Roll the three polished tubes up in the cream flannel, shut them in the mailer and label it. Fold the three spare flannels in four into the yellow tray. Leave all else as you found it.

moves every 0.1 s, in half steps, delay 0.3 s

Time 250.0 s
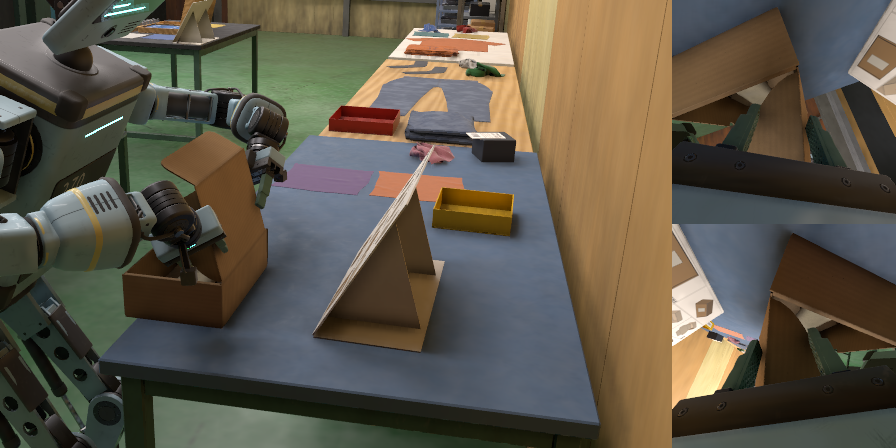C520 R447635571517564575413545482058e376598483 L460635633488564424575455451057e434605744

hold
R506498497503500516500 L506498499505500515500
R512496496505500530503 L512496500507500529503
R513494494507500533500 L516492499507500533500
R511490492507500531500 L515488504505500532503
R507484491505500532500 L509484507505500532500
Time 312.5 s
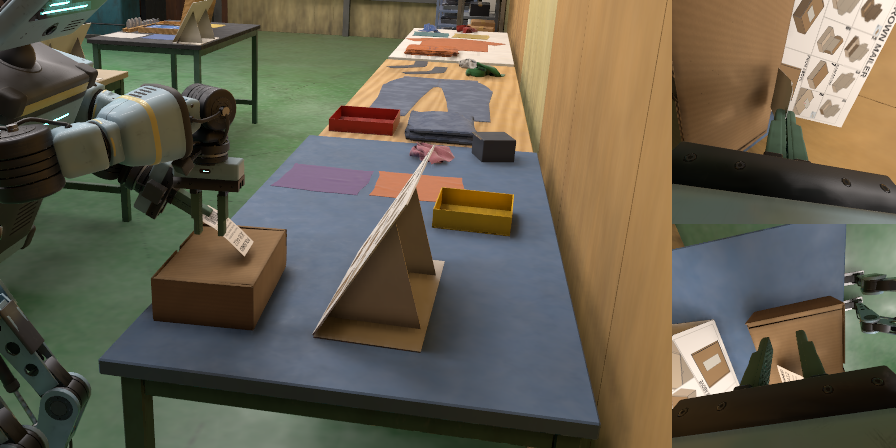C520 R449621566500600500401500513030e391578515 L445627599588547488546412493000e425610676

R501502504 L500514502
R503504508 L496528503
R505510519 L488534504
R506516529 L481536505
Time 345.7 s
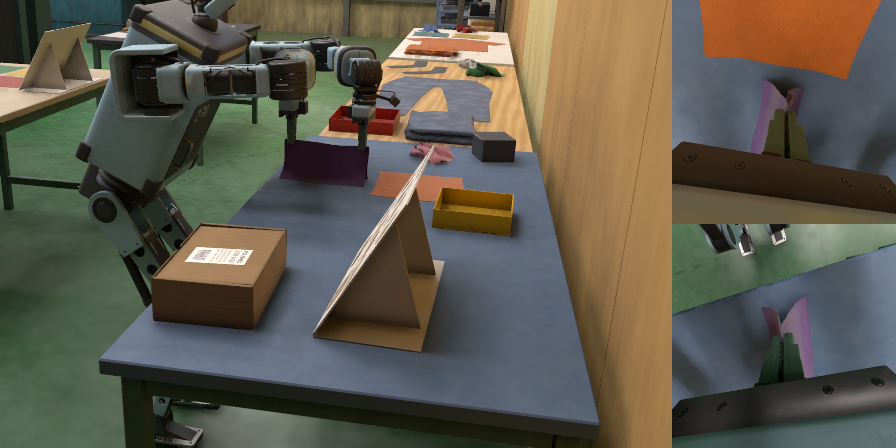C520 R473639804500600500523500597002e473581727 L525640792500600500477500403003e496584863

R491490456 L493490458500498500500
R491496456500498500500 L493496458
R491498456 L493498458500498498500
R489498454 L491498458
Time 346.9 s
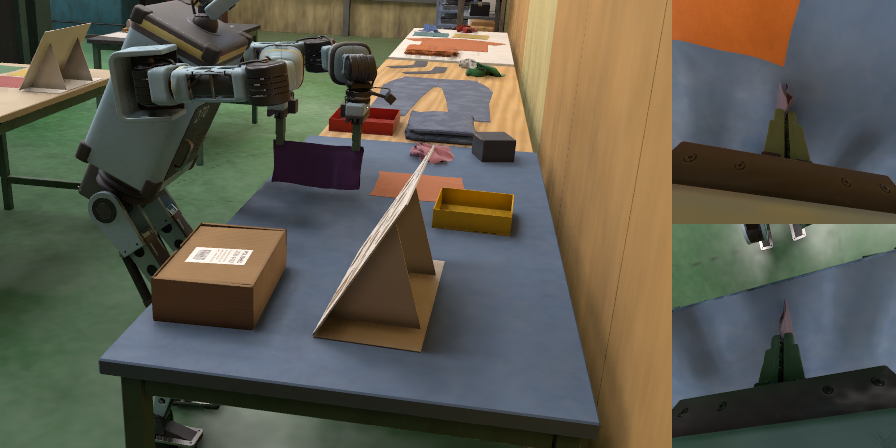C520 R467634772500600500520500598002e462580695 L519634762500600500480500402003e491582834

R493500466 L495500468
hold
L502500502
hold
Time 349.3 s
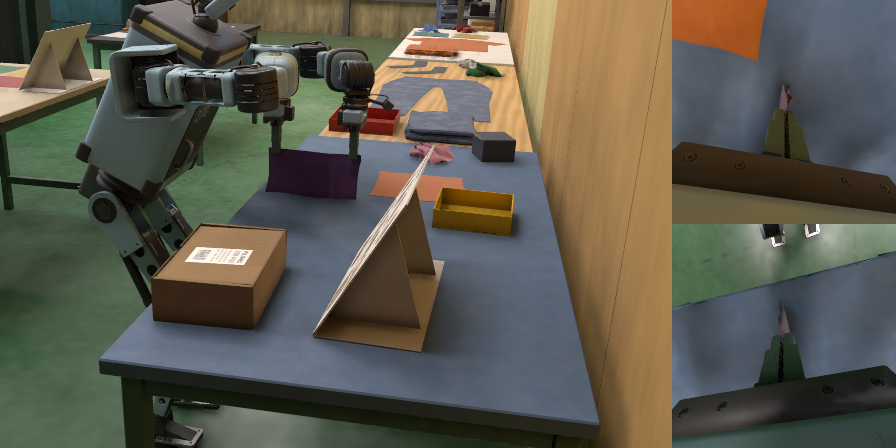C520 R465638765499600494519506598002e459582691 L518639755499600495482495402003e490586829

R505522526490500502500 L505524528488500502500
R505522526490500502500e523500548 L505522528490500504500
R505522526488500502500 L505522526490500504500
R505524528488500502500 L505524528488500502500
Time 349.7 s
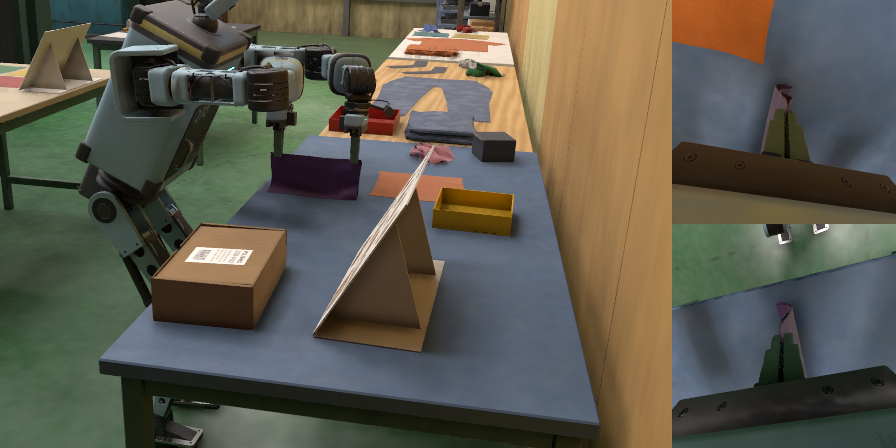C520 R466643770497599487519514597002e465584700 L519644760498599486482486403003e494589840

R505526530488500502500 L505526530486500502500
R507526532486500502500 L507526530486500504500
R507526532486500504500 L507526530486500504500
R505526530486500504500 L505526530486500504500
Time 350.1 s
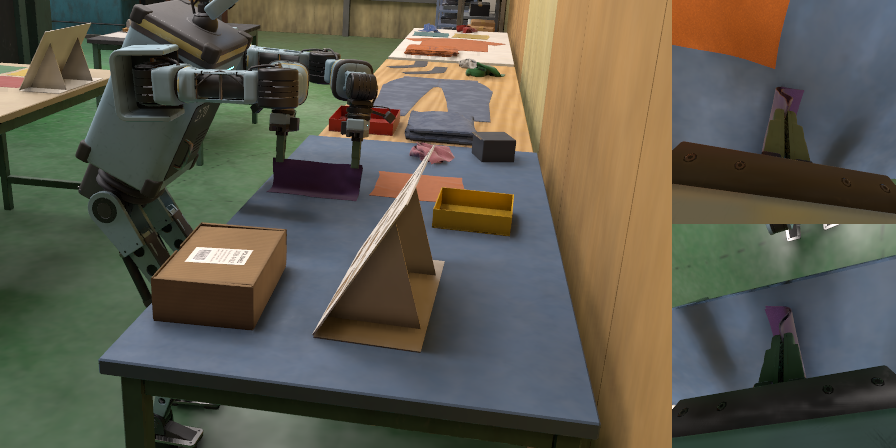C520 R467648777496597478518523596002e470585712 L520649767496597478482477404003e496594851

R505526528486500502500 L505526530486500504500
R505524528488500502500 L505524528486500504500
R505524528488500502500 L505522528486500502500
R505524526486500502500 L505524526486500502500e495518542
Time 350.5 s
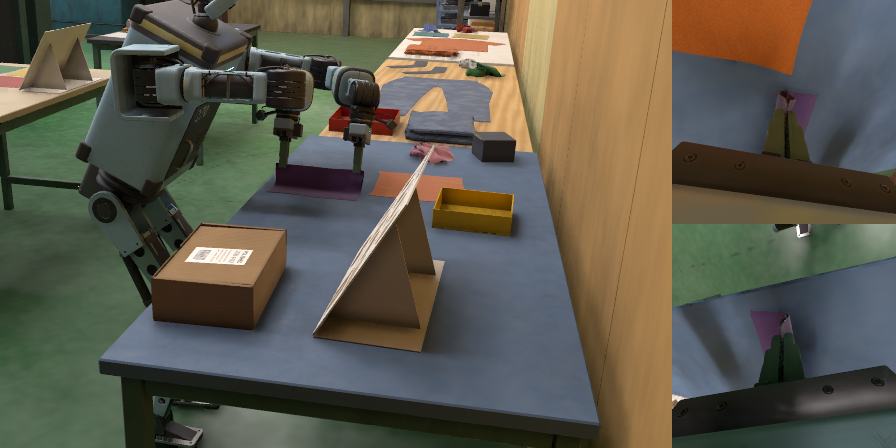C520 R469654784493594467518534592002e473588725 L521655774494594467483467407003e496600862

R505522526486500502500 L506524524486500504500
R505522526488500502500 L505522526488500504500
R505520526488498502500 L505518526488500502500
R505518528486498502500 L505516528486500502500
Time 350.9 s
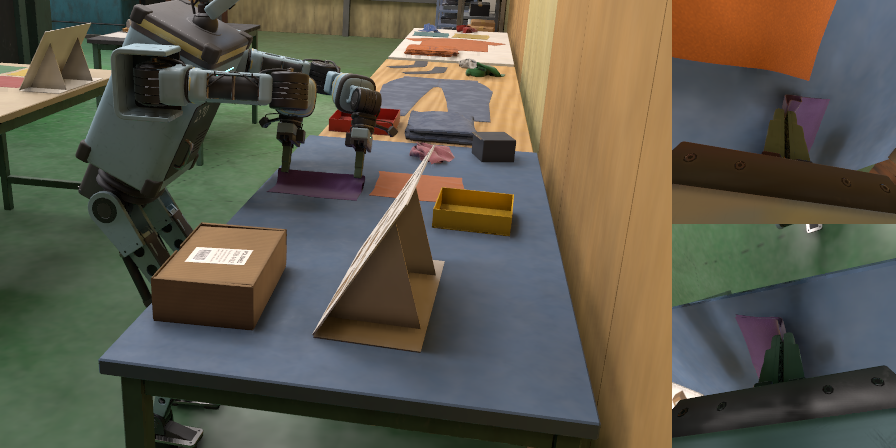C520 R470659790492590457517543588002e474591738 L523660779492590458483457411003e494605872

R505514528488500502500 L505516528486500504500
R504508518492500502500 L504510518
L502502504496500500500
hold
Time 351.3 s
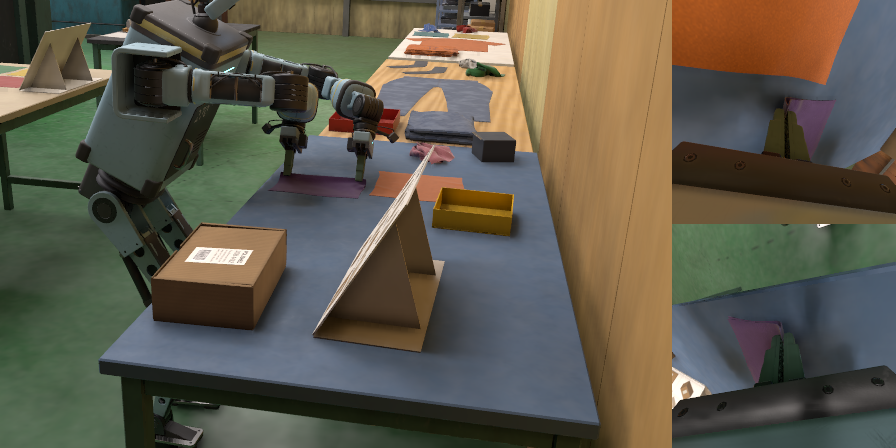C520 R471663796490585449516552584002e473595749 L524664786490585449484448416002e491610880

hold
hold
R500498498500500500513 L500498498502500500513
R500496494500500500514 L498496496502500500514
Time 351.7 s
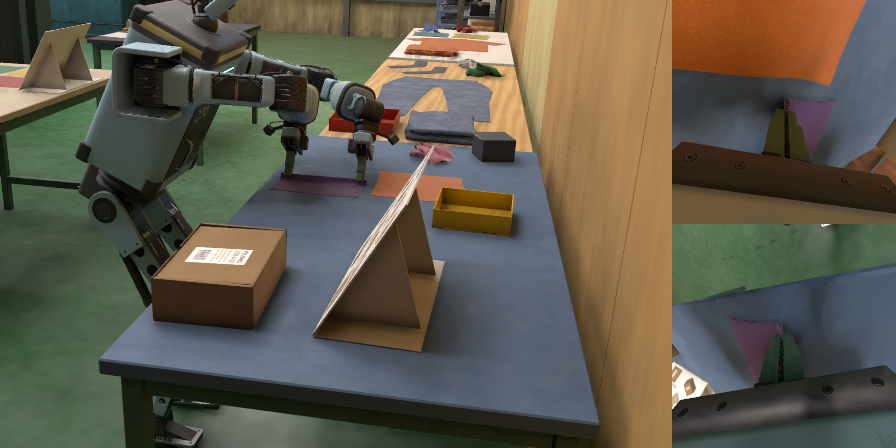C520 R471664796490585448516553583002e473595751 L524664786490585447484447417002e491611881

R500492498 L498492498
R502490506 L502490506
R502488512 L504486512
R502484514502500500508e500484512 L502484514500500500508
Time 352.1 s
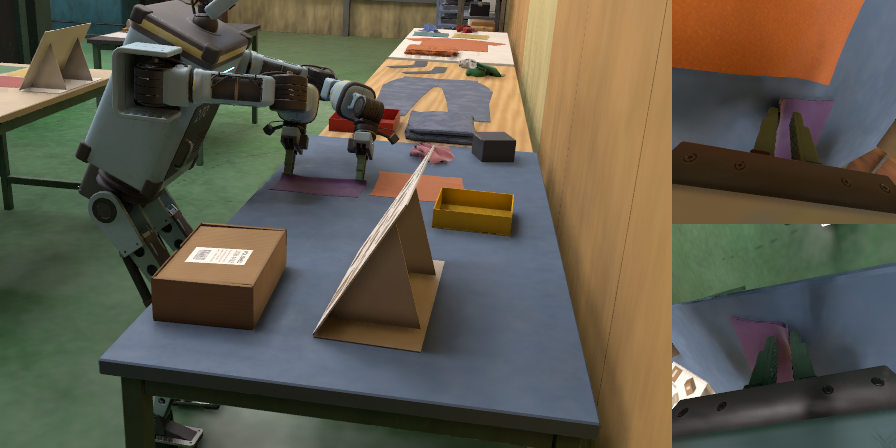C520 R471663796490585448515553583016e473595750 L524663786490585448484447416016e491611881

R504476514506500498500 L502478514506500500500
R504470514510500496506e502472494 L504472516512500498506
R502462514514500498500e502466488 L504460514514502496500
R502458514514500498500e502470486 L502458514514500498500
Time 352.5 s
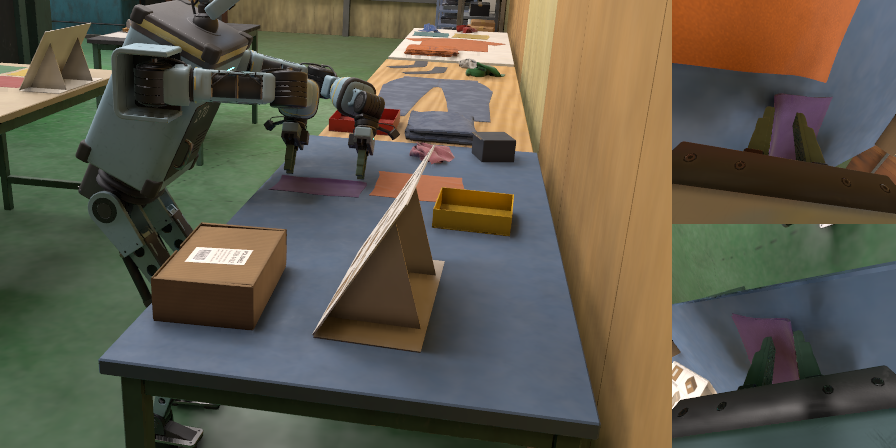C520 R472659799491586449516551584024e473592752 L524660789490586450484449416024e491608883

R502472510e500482490 L502472508508500498500
L500492504
hold
R500500500
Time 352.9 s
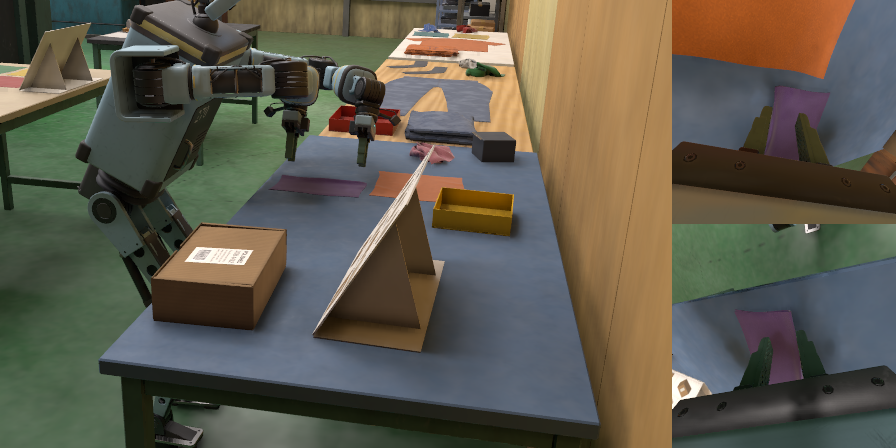C520 R472651801492590457517544588030e473586749 L525652791492590457483457411030e493602882

R500498496502498500500 L500500500502498500500
R496494478506488502500 L500494502506488504500
R495490460510478506500e503476448 L498490506508478506500
R495490452510474508500e501464442 L498490506510472506500
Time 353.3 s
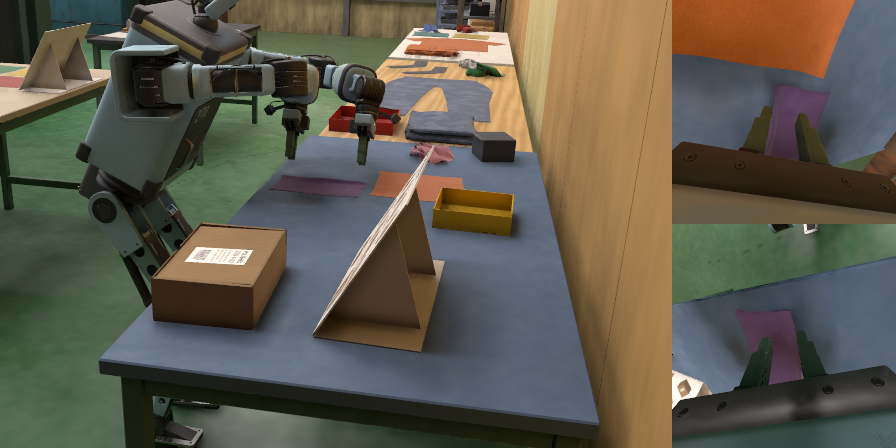C520 R472651801492590457516543589030e473586749 L525652792492590458484457411030e493602882

R495490452510474508500e499470440 L496490508512472506500e504476496
R495492454512472508500 L494492508512472508500
R499492458512472506500 L494490506512472506500
R499496460510472508500 L490498506512474506500
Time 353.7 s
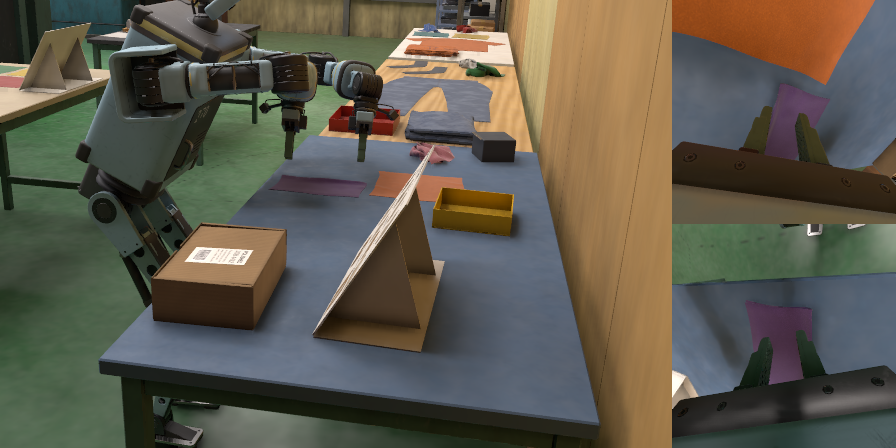C520 R471649792495593463497537593030e473580736 L524650793495593464503464407030e493598882

R501494462510472508500 L490494506512474506500
R503496464510474508500 L490496506512472508500
R503496466510474506500 L488496506510472508500
R505498470512472506500 L488498506512474506500
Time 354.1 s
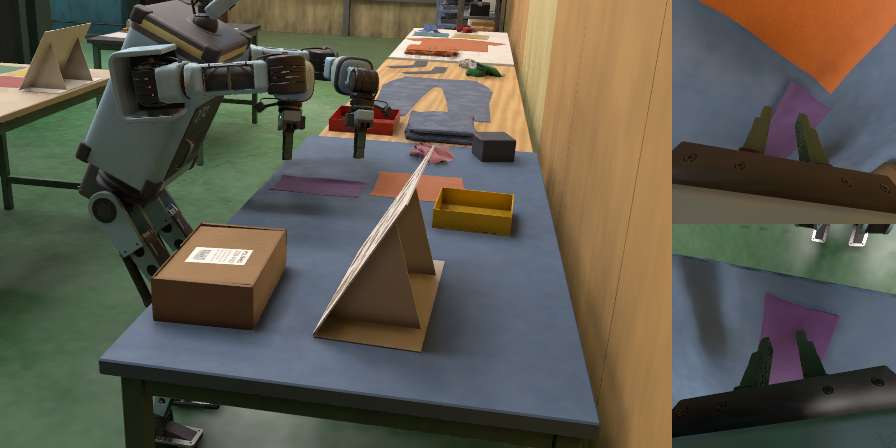C520 R471647783497596471475528593030e472579723 L522648795498596471525472407030e494595881

R505498474512472508500 L488500506512474506500
R506500476510472508500 L486500506512472508500
R508500480510472506500 L486500506512472506500
R510500484508472504500 L486500504508472504500
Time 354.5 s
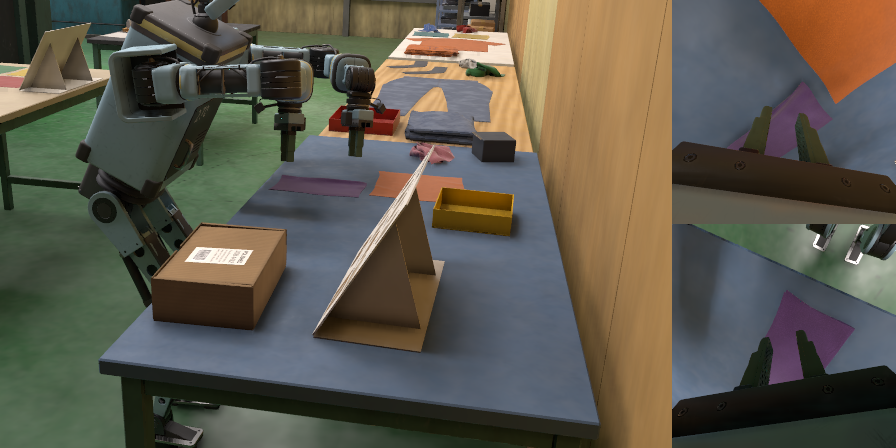C520 R472647776498597478457519588030e470580714 L520647795498597478543481412030e494593880

R512502486506472502503 L484502504506472502503
R514504486506472502500 L484504504508472502500e500488498
R516504484506472502500 L482504502508472502500
R518506484508472502500 L480506500506472502500
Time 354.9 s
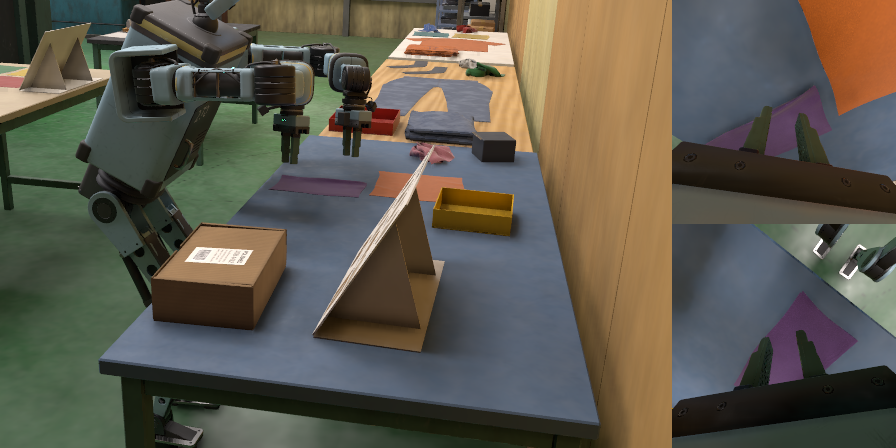C520 R474647772498599485436511576033e466582704 L516648797498599484564489424033e495592878

R520508486508472502500 L478508502506470502500
R522508488506472500500e490502480 L474508499506470502500
R524510488506470500503e492502486 L474510499508472500503
R524510486506470502500 L472512497508472500500
